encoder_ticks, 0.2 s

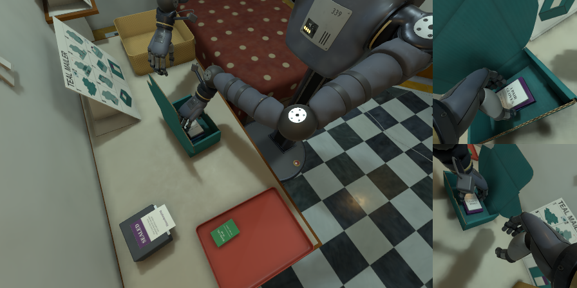R joints 48 68 -51 105 81 -57 -8, 529 -304 966, 0 0 -100, 79 61 0, 44, tips 15 18 124, 21 76 125, 4 76 125, -13 77 121, -27 78 110. L joints 68 0 -95 79 32 -79 90, 546 -102 854, 0 -1 -100, -100 -5 0, 68, tips 15 -5 124, 21 -88 125, 4 -88 125, -13 -89 122, -27 -91 109. Torso joints 731. Camera 714 338 1513, -27 -39 -88, -85 52 3
2596,2820,1473,3243,2964,1400,1961,44,15,18,124,21,76,125,4,76,125,-13,77,121,-27,78,110,2819,2053,970,2945,2406,1149,3078,68,15,-5,124,21,-88,125,4,-88,125,-13,-89,122,-27,-91,109,731

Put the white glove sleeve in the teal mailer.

2596,2820,1473,3244,2963,1400,1963,44,16,18,124,21,76,125,4,76,125,-13,76,121,-28,78,109,2859,2099,994,3031,2442,1066,3118,66,15,-6,124,21,-87,125,4,-87,125,-12,-88,122,-27,-90,108,731
